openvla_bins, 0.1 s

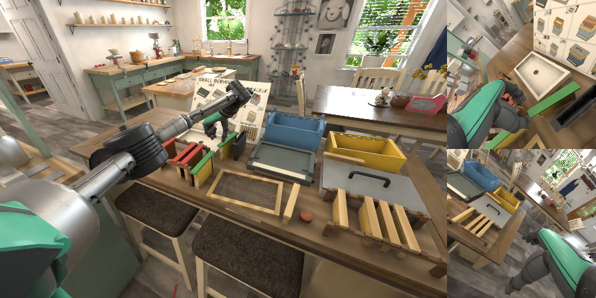R 514 81 117, 2 83 55, 44 -51 74, 96, tips 15 -12 123, 21 106 124, 4 106 125, -13 107 122, -28 104 102. L -21 -46 709, 5 83 56, 81 30 -50, 32, tips 15 -23 124, 23 -70 125, 7 -71 125, -10 -40 66, -21 -39 59. Base. Head 26 32. Camera 1410, -2 -83 -56

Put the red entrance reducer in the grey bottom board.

128 128 128 128 128 128 255 128 128 128 128 128 128 128 128 128 128 128 128 128 128 128 131 128 128 128 128 129 84 128 128 128 128 128 128 128 128 128 128 128 128 128 128 128 128 128 128 128 128
